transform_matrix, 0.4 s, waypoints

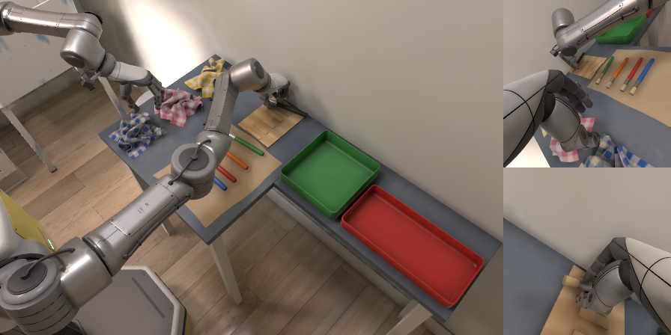R 891 -18 23, 0 0 -100, 100 -3 0, 12, tips 15 31 134, 16 70 135, 7 48 80, -11 43 71. L 544 159 153, -5 -10 -99, -87 50 0, 44, tips 14 -21 134, 25 -81 136, 6 -81 136, -11 -81 131. Base. Camera 262 -660 968, 35 44 -83, 72 -69 -7
right matrix: 0.027 1.000 0.004 0.891 1.000 -0.027 0.004 -0.018 0.004 0.004 -1.000 0.023; gripper: 0.012; thumb: 0.015 0.031 0.134; index: 0.016 0.070 0.135; middle: 0.007 0.048 0.080; ring: -0.011 0.043 0.071
left matrix: -0.499 -0.865 -0.053 0.544 -0.860 0.502 -0.097 0.159 0.111 -0.002 -0.994 0.153; gripper: 0.044; thumb: 0.014 -0.021 0.134; index: 0.025 -0.081 0.136; middle: 0.006 -0.081 0.136; ring: -0.011 -0.081 0.131
base: 0.000 0.000 0.000

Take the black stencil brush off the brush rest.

right matrix: -0.238 0.971 0.023 0.891 0.971 0.238 0.003 -0.019 -0.002 0.023 -1.000 0.023; thumb: 0.015 0.030 0.134; middle: 0.006 0.047 0.080; ring: -0.011 0.043 0.072
left matrix: -0.499 -0.865 -0.053 0.544 -0.860 0.502 -0.097 0.159 0.110 -0.002 -0.994 0.153; thumb: 0.014 -0.020 0.134
